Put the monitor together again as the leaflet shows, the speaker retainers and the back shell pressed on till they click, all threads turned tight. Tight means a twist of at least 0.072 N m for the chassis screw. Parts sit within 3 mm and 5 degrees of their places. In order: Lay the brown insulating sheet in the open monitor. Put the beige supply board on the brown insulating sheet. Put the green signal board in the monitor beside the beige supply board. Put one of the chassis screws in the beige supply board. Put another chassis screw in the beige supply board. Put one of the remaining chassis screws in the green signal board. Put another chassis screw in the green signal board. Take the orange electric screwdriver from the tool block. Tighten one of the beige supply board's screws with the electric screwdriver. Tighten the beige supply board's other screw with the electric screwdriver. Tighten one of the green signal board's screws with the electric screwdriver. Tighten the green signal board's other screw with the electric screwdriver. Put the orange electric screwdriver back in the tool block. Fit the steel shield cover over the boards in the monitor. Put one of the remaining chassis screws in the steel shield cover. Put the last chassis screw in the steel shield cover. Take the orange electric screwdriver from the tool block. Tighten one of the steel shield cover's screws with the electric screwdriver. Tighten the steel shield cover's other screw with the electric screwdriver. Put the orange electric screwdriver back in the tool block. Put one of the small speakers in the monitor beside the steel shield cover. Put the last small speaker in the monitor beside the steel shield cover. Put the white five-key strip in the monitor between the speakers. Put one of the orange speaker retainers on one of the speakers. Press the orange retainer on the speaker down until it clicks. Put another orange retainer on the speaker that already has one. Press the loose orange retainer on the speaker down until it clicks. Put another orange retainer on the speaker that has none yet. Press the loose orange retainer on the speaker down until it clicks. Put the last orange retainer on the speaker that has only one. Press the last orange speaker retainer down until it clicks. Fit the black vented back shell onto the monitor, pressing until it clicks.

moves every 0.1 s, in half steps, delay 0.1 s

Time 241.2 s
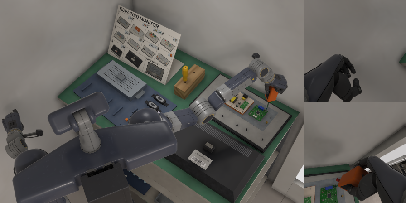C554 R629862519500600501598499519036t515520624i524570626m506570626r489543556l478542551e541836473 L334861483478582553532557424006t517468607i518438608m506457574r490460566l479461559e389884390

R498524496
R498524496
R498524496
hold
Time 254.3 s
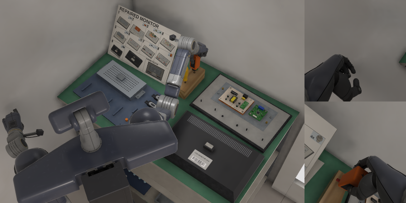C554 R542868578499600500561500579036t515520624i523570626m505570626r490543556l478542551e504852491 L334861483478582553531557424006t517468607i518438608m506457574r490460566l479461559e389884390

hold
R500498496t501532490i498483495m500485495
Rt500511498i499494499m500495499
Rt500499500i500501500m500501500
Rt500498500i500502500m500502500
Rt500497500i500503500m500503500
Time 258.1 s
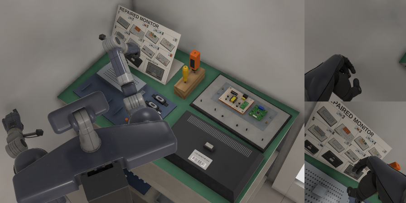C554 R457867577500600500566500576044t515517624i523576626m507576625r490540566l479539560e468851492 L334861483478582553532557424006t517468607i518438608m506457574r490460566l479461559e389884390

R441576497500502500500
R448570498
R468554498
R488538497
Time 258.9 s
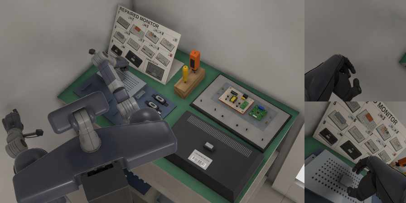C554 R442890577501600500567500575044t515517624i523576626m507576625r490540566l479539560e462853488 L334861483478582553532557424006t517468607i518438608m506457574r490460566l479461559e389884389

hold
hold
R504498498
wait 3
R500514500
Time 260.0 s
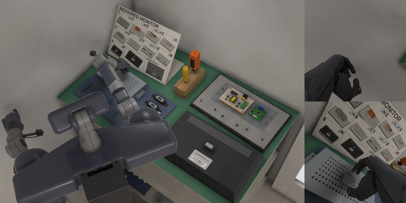C554 R442894577500600500567500574044t515517624i523576626m507576625r490540566l479539560e462853488 L334861483478582553532557424006t517468607i518438608m506457574r490460566l479461559e389884390

R502526499
R501516497
hold
R501498497
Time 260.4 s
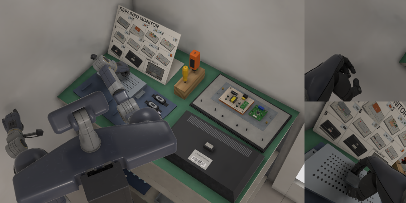C554 R442900577501600500567500574044t515517624i523576626m507576625r490540566l479539560e462854488 L334861483478582553532557424006t517468607i518438608m506457574r490460566l479461559e389884390

Rt500504500i500495500m500496500
Rt500505500m500495500
Ri500494500
Rt500504500i500494500m500495500
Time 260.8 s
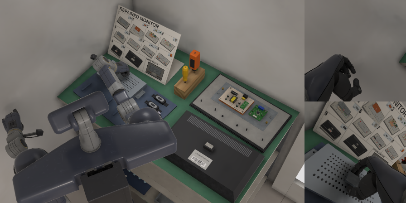C554 R442900577500600500567500574037t515521624i523572626m507572625r490540566l479539560e462854488 L334861483478582553532557424006t517468607i518438608m506457574r490460566l479461559e389884390

Rt500504500i500494500m500495500
Ri500494500m500495500
Rt500504500i500499500m500495500
Rt499500500i500498499m499500500
Rt501514497i499492498m499494498r500500498l500500499
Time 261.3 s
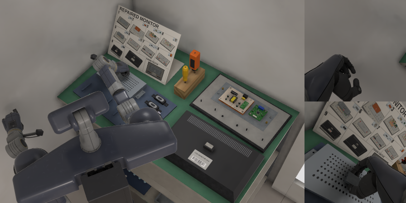C554 R442900577500600500567500574028t515524624i524567626m507567626r490540566l479539560e462854488 L334861483478582553532557424006t517468607i518438608m506457574r490460566l479461559e389884390

Rt502528490i498484495m499488494r500500497l501500497
Rt504538484i497479493m500482492
Rr500500497l501501497
Rt504537484i498479492m499482492r500500497l501501497
hold
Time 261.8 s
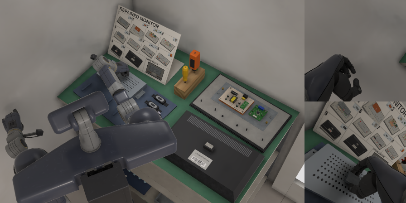C554 R442900577500600500567500574024t515527624i523565625m507566625r490540563l479539557e462854488 L334861483478582553532557424006t517468607i518438608m506457574r490460566l479461559e389884390

Rr500500497l500500498
R502496499
R502482499r500501497l500500498
R505464496
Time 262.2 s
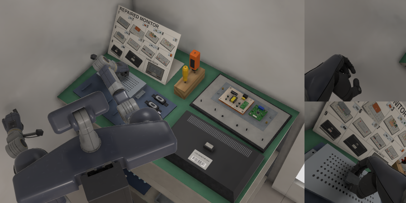C554 R442900577501600500567500574024t515527624i525565625m506566625r490540560l479540554e462854488 L334861483478582553532557424006t517468607i518438608m506457574r490460566l479461559e389884390

R515454480
R529454459t505537484r500501498l500501499
R547462437
R561468419
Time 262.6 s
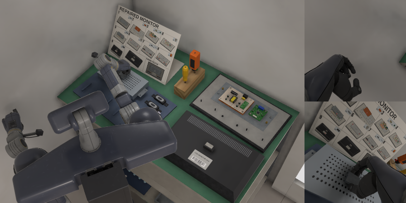C554 R446891572500600500567500574024t515527624i525565625m506566625r490541557l479540552e464858485 L334861483478582553532557424006t517468607i518438608m506457574r490460566l479461559e389884390

R568474412500500500500i496479492r499501499l500501499e547560446
R568472412
R567474410
R568474412
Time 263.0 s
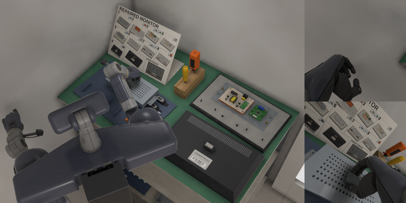C554 R460885553500600501567499574024t515527624i525565625m506565625r490542556l478541551e474871473 L334861483478582553532557424006t517468607i518438608m506457574r490460566l479461559e389884390

R571474412
R573474416
R581478423
R589482431499498498500
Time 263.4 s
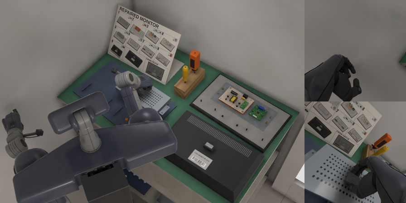C554 R476880535500600501567499574024t515527624i525565625m506565625r490542556l478542551e480879461 L334861483478582553532557424006t517468607i518438608m506457574r490460566l479461559e389884390

R596488441
R600490450
R604494459
R607496464
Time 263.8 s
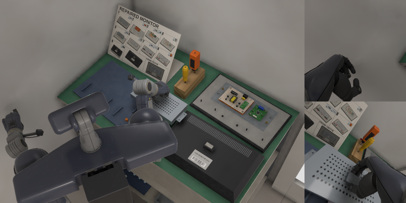C554 R497878523500600501566499575024t515527624i525565625m506565625r490542556l478542551e485882450 L334861483478582553532557424006t517468607i518438608m506457574r490460566l479461559e389884390

R608496466
R609498468
R607498468
R608498470
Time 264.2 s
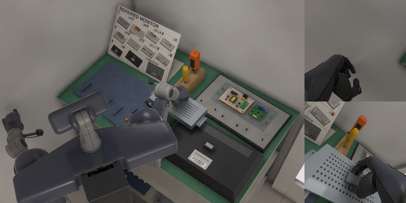C554 R521878516500600500566500575024t515527624i525565625m506565625r490542556l478542551e487883446 L334861483478582553532557424006t517468607i518438608m506457574r490460566l479461559e389884390

R609498478
R611502486500498500500
R610504498
R610506507
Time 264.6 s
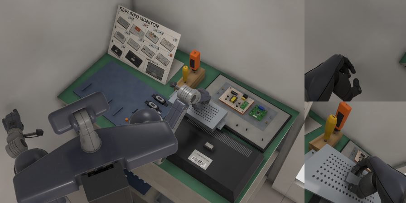C554 R545879513500600500566500575024t515527624i525565625m506565625r490542556l478542551e492882451 L334861483478582553532557424006t517468607i518438608m506457574r490460566l479461559e389884390

R607510519e549480536
R605512529501500497500
R603512535
R602512537
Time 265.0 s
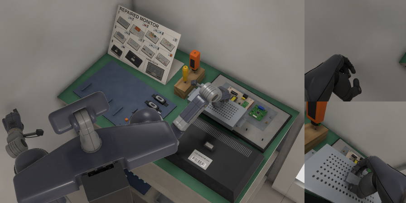C554 R568882518500600500565500576024t515527624i525565625m506565625r490542556l478542551e502877459 L334861483478582553531557424006t517468607i518438608m506457574r490460566l479461559e389884390

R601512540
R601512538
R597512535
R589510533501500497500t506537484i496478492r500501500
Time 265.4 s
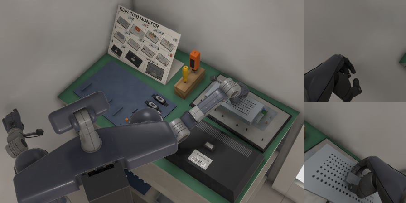C554 R591885526499600500565500576024t515527624i525565625m506565625r490542556l478542551e515868468 L334861483478582553531557424006t517468607i518438608m506457574r490460566l479461559e389884390

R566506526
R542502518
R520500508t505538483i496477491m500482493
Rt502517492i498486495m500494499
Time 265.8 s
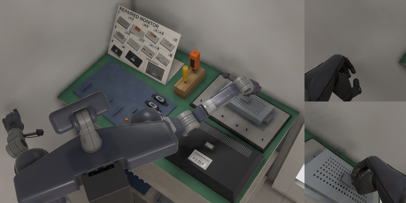C554 R604887531500600500565500576000t518548617i522555623m505550618r490543556l478542551e525858472 L334861483478582553531557424006t517468607i518438608m506457574r490460566l479461559e389884390

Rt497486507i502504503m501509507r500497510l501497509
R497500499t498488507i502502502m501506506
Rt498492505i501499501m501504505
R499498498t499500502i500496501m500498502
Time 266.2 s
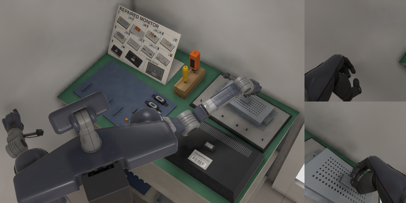C554 R604887532501600500565499576003t516538623i523557625m506556624r490540565l479538559e525858472 L334861483478582553532557424006t517468607i518438608m506457574r490460566l479461559e389884390

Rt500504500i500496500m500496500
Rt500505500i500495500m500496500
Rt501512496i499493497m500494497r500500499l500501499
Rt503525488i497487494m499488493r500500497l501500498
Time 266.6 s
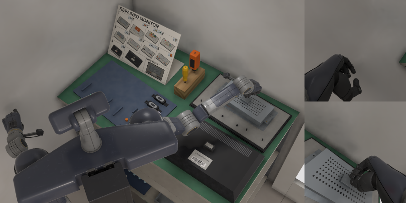C554 R604887532501600500565499576000t515541624i524552626m506552625r490540566l479539560e525858472 L334861483478582553531557424006t517468607i518438608m506457574r490460566l479461559e389884390

Rt504530484i496485492m498485491r500500498l501500498
Rt502517492i498494497m499495496
Rt500491500i500511501m499511500r500500501l500500501
Rt500474501i502526502m499526502r500500502
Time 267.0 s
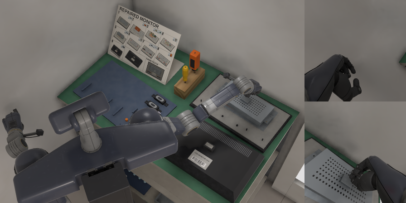C554 R604887532501600500565499576000t516546623i524552625m507551624r490540564l479539558e525858472 L334861483478582553531557424006t517468607i518438608m506457574r490460566l479461559e389884390

Rt500472502i501523501m500520502
Rt499478501i500516500m499517501
hold
hold
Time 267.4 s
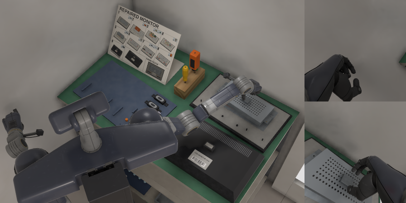C554 R604887532501600500565499576042t516519624i525576626m506574626r490540566l479539559e525858472 L334861483478582553531557424006t517468607i518438608m506457574r490460566l479461559e389884390

Rt500499501i499500500m500501500
hold
R498500496
R499510498500502500500t500501500
R501520502500506500500
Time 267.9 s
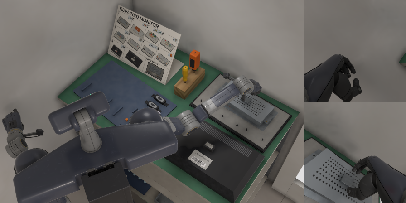C554 R604888531501600500565499576045t515517625i524576626m506577625r490540566l479539559e525858472 L334861483478582553531557424006t517468607i518438608m506457574r490460566l479461559e389884390

R499528503
R498530501500502500500
R499528498
R498522496500502500500
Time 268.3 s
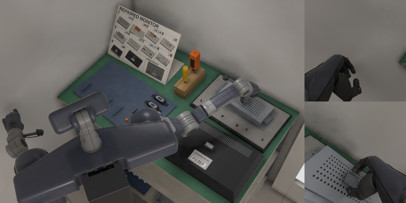C554 R604894532500600500567500574044t515518625i524576626m506577625r490540566l479539559e524859472 L334861483478582553531557424006t517468607i518438608m506457574r490460566l479461559e389884390

R498512496
hold
hold
Rt500505500i500494500m500496500
Rm500495500
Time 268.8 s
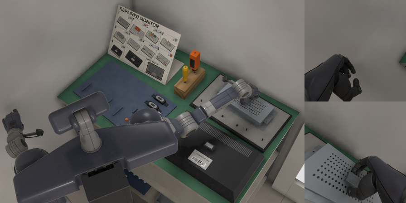C554 R604897532500600500568500573044t515517625i524576626m506577625r490540566l479539559e524860472 L334861483478582553532557424006t517468607i518438608m506457574r490460566l479461559e389884390

Rt500505500i500493500m500495500
Rt500505500i500493500m500495500
Rt500505500i500493500m500495500
Rt500505500i500493500m500495500
